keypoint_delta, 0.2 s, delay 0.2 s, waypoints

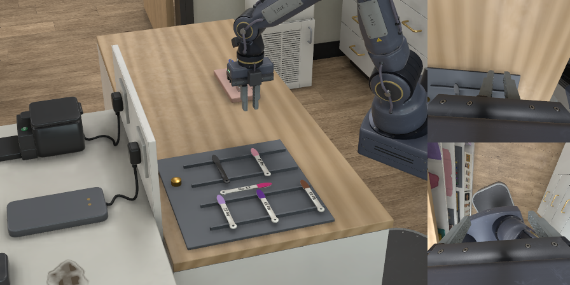R 533 719 1986, 0 100 -1, 86 0 51, 110. L 73 897 1632, 0 100 0, 96 0 27, 18. Base. Camera 1000, -1 53 85, 100 2 0

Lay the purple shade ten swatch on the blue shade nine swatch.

R500500500500500499499500501 L510509398500500498500500500 B500500499
